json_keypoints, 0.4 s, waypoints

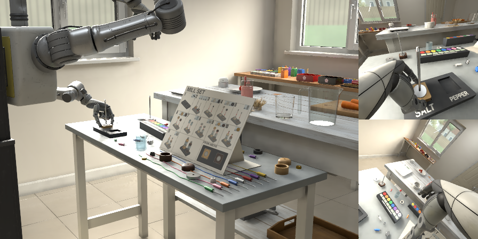R 543 -146 475, 0 0 -100, 100 0 0, 104, tips 9 -10 133, 25 112 135, 7 113 135, -11 113 131. L 562 169 37, -10 -49 -86, -98 22 -1, 29, tips 13 -18 134, 16 -79 135, 7 -49 68, -11 -46 60. Base. Camera -746 -1566 529, 71 67 -22, 68 -73 0
{"right": {"points": [543.4, -145.6, 595.0, 481.3, -145.8, 475.1, 605.0, -145.8, 474.9], "thumb": [8.8, -10.0, 133.1], "index": [24.9, 112.2, 134.9], "middle": [6.5, 112.7, 135.3], "ring": [-11.4, 113.1, 131.4]}, "left": {"points": [574.1, 228.2, 141.0, 537.7, 174.3, 37.2, 585.7, 163.7, 37.5], "thumb": [13.3, -18.3, 133.8], "index": [16.4, -78.6, 135.4], "middle": [7.0, -48.5, 67.6], "ring": [-10.9, -46.4, 60.1]}, "base": [0.0, 0.0, 0.000]}

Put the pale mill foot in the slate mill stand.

{"right": {"points": [543.0, -145.3, 595.5, 481.0, -145.5, 475.5, 604.7, -145.4, 475.4]}, "left": {"points": [573.9, 228.1, 140.3, 536.7, 174.5, 36.4, 587.0, 163.2, 37.0], "thumb": [13.2, -17.0, 133.8], "index": [16.5, -80.4, 135.5], "middle": [7.0, -48.1, 67.3], "ring": [-10.9, -45.2, 61.1]}, "base": [0.1, 0.1, 0.001]}
